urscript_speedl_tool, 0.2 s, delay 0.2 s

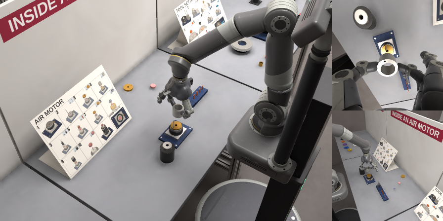R 60 1150 1143, -1 100 2, -58 -3 81, 44, tips 0 -35 158, 30 95 176, 0 32 160, -30 95 176. Base. Camera 1311, 1 71 70, 100 -1 0

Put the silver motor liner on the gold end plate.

speedl(in_tool([0.018, 0.003, 0.018, -0.02, 0.03, 0.05]), a=5)
rq_move(207)
set_thumb([0.000, 0.000, 0.000])
set_index([0.000, 0.000, 0.000])
set_middle([0.000, 0.000, 0.000])
set_ring([0.000, 0.000, 0.000])
set_base([0.000, 0.000, 0.00])
